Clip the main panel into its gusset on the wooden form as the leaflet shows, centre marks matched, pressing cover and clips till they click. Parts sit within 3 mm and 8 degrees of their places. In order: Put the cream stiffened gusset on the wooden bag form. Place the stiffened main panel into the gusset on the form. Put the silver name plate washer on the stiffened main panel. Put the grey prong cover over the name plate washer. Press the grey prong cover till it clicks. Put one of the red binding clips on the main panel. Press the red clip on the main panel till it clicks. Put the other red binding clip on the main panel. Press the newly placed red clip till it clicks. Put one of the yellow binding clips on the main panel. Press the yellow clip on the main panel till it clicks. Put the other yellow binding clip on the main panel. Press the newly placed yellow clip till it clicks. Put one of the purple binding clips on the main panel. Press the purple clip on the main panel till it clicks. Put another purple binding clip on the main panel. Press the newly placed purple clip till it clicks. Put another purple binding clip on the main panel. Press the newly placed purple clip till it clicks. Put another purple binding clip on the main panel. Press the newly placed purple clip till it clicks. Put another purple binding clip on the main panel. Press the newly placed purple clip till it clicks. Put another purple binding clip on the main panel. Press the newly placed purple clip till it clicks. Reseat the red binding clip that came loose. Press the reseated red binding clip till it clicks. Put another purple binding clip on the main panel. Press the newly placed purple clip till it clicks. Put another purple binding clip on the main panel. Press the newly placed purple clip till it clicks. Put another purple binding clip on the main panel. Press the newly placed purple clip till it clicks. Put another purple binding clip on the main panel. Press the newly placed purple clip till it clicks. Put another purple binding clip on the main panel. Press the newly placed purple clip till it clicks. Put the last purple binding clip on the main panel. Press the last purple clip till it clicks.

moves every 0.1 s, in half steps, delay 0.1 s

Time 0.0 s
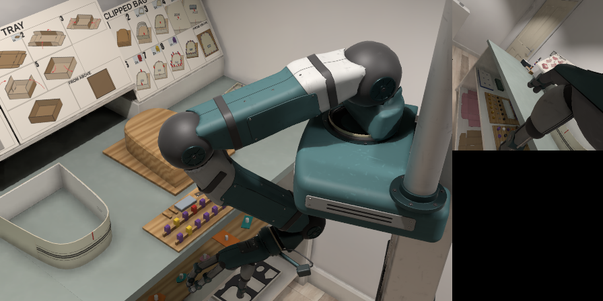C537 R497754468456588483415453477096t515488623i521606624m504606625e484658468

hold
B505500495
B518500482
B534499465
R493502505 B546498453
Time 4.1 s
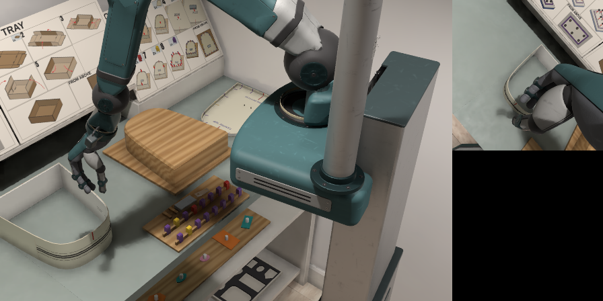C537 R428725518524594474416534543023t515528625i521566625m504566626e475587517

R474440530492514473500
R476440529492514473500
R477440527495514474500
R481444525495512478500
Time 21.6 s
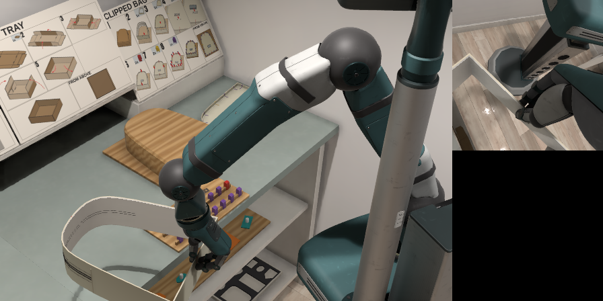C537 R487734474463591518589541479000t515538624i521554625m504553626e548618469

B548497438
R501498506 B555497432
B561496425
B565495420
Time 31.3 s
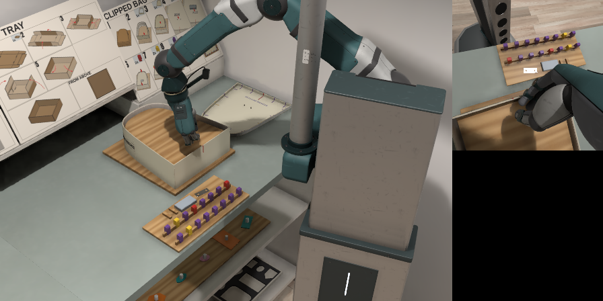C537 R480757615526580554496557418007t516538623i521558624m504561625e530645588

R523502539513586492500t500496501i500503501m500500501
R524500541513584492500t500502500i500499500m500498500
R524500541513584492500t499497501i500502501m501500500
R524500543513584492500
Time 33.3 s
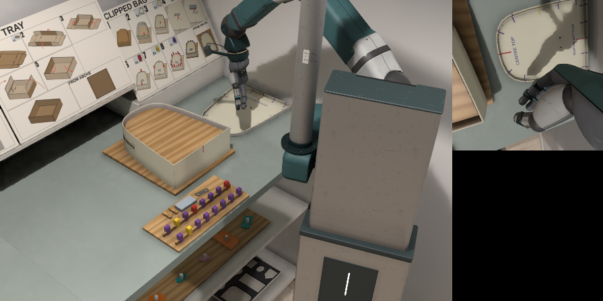C537 R512760655502567426524572566013t515532624i521560625m504561625e551648620

R534516528510582485500
R534516526510582483500
R533520522510584483500
R529522522512584482500
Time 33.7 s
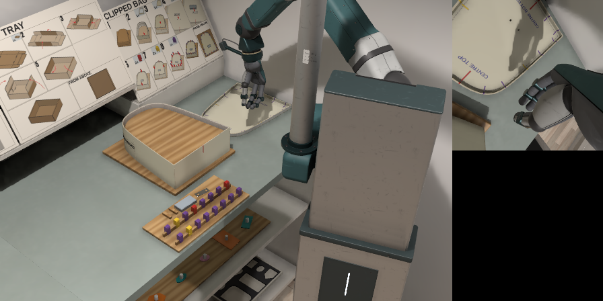C537 R519764662469574440566562543013t515532624i521560625m504561625e556647623

R529524520512584480500
R527524521510584481500
R525524519510582481500
R525526519510582481500
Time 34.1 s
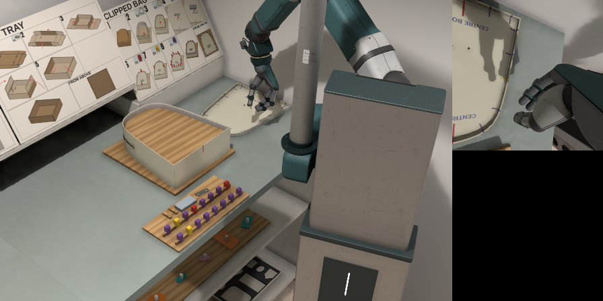C537 R524768667453582467586551505013t515532624i521560625m504561625e558648625

R525526519511582478500
R521524519511582478500
R516524516510576481500
R514526512510566483500
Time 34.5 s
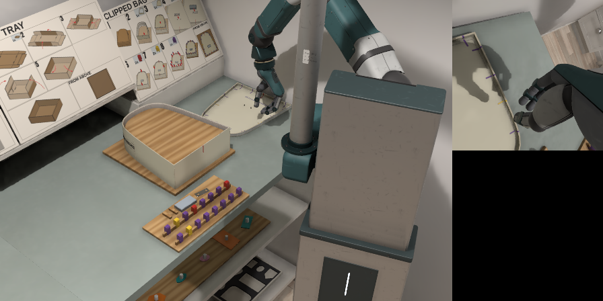C537 R530774673456590501581540458013t515532624i521560625m504561625e559651628

R509528509507542489500
R505528505501518496500
R503520504
R502508502500500500500
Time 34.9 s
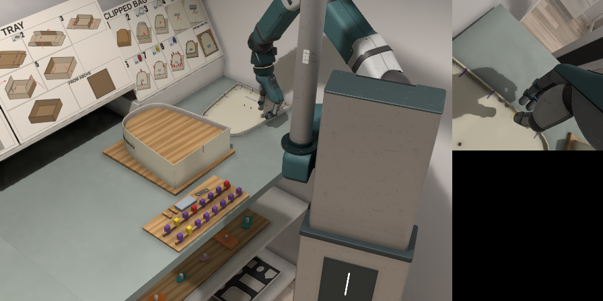C537 R533780676471593521563535431013t515532624i521560625m504561625e558656630

hold
R500498498
hold
hold
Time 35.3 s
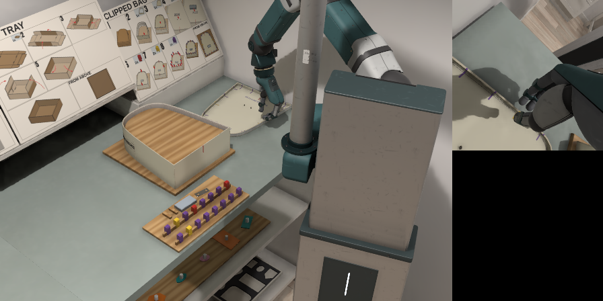C537 R533781676471593521563535431013t515532624i521560625m504561625e558657630

R500510500
R500520500
R500530500
R500534500
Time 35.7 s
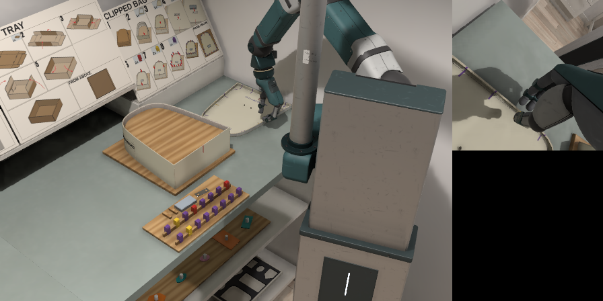C537 R533783676471593521563535431013t515532624i521560625m504561625e557658631

R500530500
R500524500
R500512500
hold
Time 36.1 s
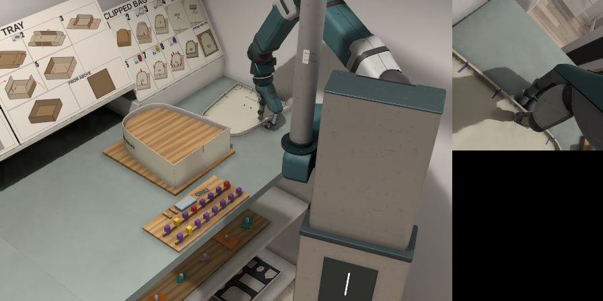C537 R533789676471593521563535431013t515532624i521559625m504561625e556663633

R500504500i500504501
hold
Rt500505500i500499501m500496500
hold
Rt500505500i500498501m500495500
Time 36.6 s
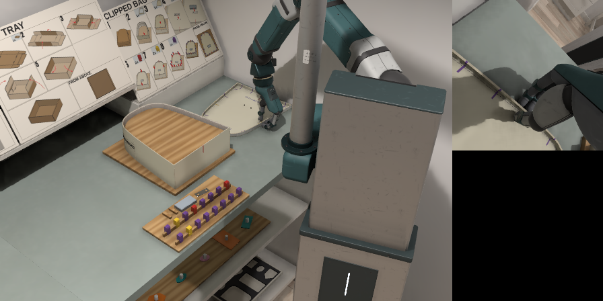C537 R533789676471593521563535431008t515535624i521557625m504559625e556663633

Rt500505500i500497501m500495500
Rt500505500i500499501m500495500
Rt500499500i500503500m500495500
Rt501506498i500498499m501499499
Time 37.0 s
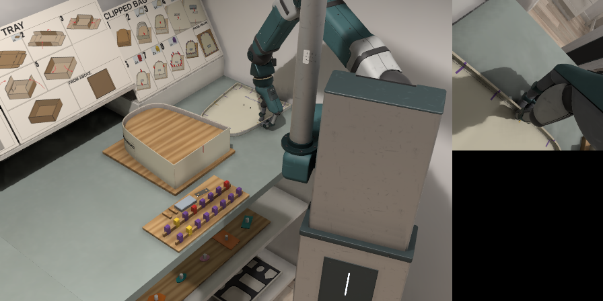C537 R533789676471593521563535431001t515537625i521554625m504554626e556663633

Rt501514495i500493497m501498498
Rt502521492i499489496m501497497
R502502500t502520492i499489496m500495498
Rm500495498
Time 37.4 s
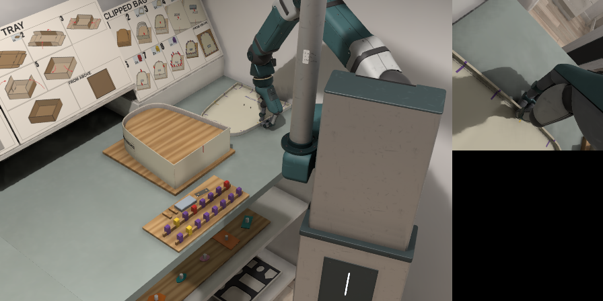C537 R533790676471593521563535431000t515539624i521553625m504554625e556663633

hold
Ri499489495
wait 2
R500492500
R500480500
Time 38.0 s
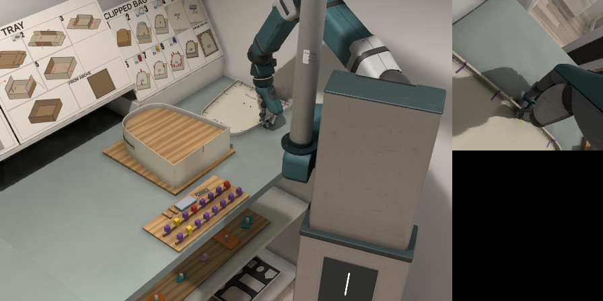C537 R533790676471593521563535431000t515539624i520552625m504553625e556663633

R500462500
R498450500500498500500
R496446499498490502500
R494450497499480506500
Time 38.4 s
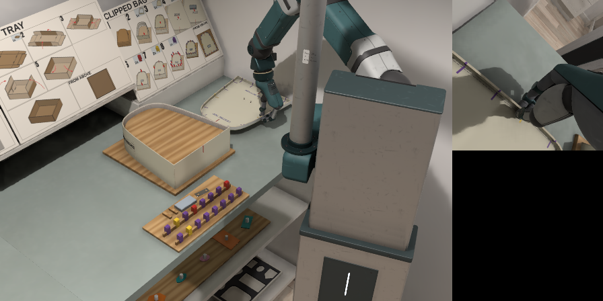C537 R533783676471593521563535431000t515539624i520552625m504553625e557658631

R491452495497464510500
R489452493498450514500
R483448492496440519500
R481446492496434519500
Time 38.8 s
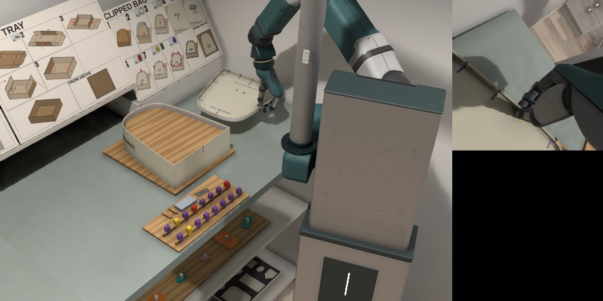C537 R531773675460591511575539447000t515539624i520553625m504553625e559650627

R477446491498432518500
R474450489498434516500
R470454488498434516500
R468462486498432514500
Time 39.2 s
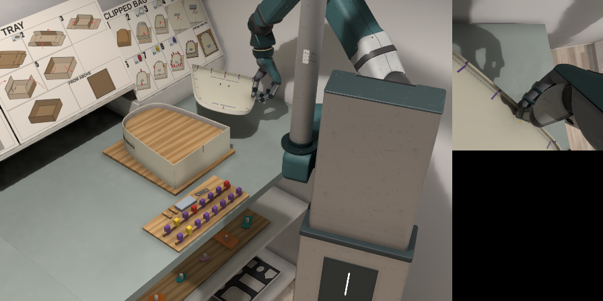C537 R525762672449585487586549485000t515539624i520553625m504553625e561643622

R464468485500432514500
R459474481500432514500
R453480478500432514500
R450488476500430512500
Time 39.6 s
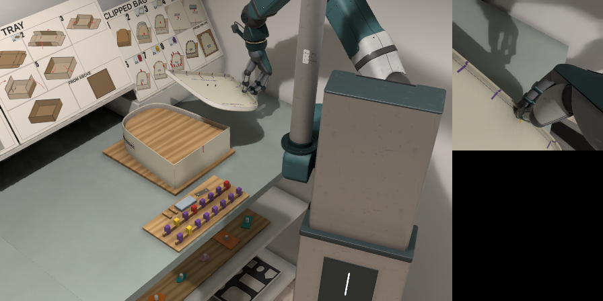C537 R518755668452581465580556521000t515539624i520553625m504553625e559640618

R448494473500430512500
R443498469501432510500
R442498469501432510500
R443498467501432510500
